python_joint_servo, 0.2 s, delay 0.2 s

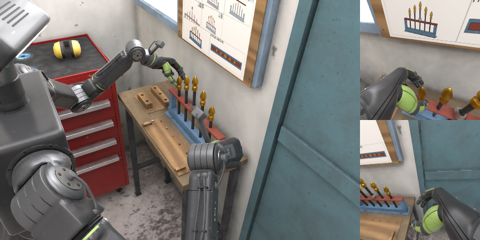R joints 40 52 -31 127 53 -68 80, 476 -136 240, 12 67 -74, 98 -18 0, 40, tips 15 19 124, 24 75 125, 6 74 125, -10 40 66, -22 39 60. L joints 34 36 -7 101 35 -79 60, 598 306 207, 34 -50 -80, -82 -57 0, 38, tips 15 -20 124, 24 -73 126, 7 -74 125, -10 -41 63, -21 -39 57. Torso joints 428. Base. Camera 78 -614 818, 39 69 -61, 87 -49 1
right.servo_j([0.692, 0.910, -0.546, 2.221, 0.928, -1.186, 1.397])
right.gripper.move(0.040)
right.move_thumb(0.015, 0.019, 0.124)
right.move_index(0.024, 0.075, 0.125)
right.move_middle(0.006, 0.074, 0.125)
right.move_ring(-0.010, 0.040, 0.066)
right.move_little(-0.022, 0.039, 0.060)
left.servo_j([0.600, 0.623, -0.119, 1.764, 0.616, -1.372, 1.055])
left.gripper.move(0.038)
left.move_thumb(0.015, -0.020, 0.124)
left.move_index(0.024, -0.073, 0.126)
left.move_middle(0.007, -0.074, 0.125)
left.move_ring(-0.010, -0.041, 0.063)
left.move_little(-0.021, -0.039, 0.057)
torso.move(0.428)
base.move(0.000, 0.000, 0.000)

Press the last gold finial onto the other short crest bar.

right.gripper.move(0.041)
right.move_thumb(0.016, 0.019, 0.124)
right.move_little(-0.021, 0.039, 0.060)
left.servo_j([0.611, 0.662, -0.082, 1.795, 0.664, -1.421, 1.049])
left.gripper.move(0.037)
left.move_middle(0.007, -0.073, 0.126)
left.move_ring(-0.010, -0.041, 0.065)
left.move_little(-0.021, -0.039, 0.059)
